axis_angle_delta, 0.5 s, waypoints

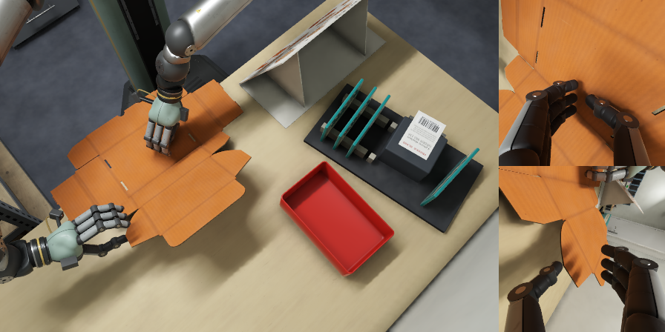R 539 -501 936, 36 87 -34, -20 43 88, 60, tips 0 -40 145, 23 38 147, 0 38 147, -23 38 147. L 412 -283 845, 18 -50 -85, -28 80 -53, 11, tips 0 15 144, 23 -15 147, 0 -15 147, -23 -15 147. Base. Camera 881 -432 1838, -25 25 -94, 71 70 -1

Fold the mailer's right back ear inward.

right position: 0.9 -2.8 -1.2; rotation: -0.21 0.84 -0.50 3.6; gripper: 5.9; thumb: 0.0 0.1 -0.1; index: 0.0 0.0 0.0; middle: 0.0 0.0 0.0; ring: 0.0 0.0 0.0
left position: 0.0 0.2 -1.0; rotation: 0.99 -0.14 0.02 0.6; gripper: 3.5; thumb: 0.0 2.4 0.5; index: 0.0 0.0 0.0; middle: 0.0 0.0 0.0; ring: 0.0 0.0 0.0
base: 0.0 0.0 0.0
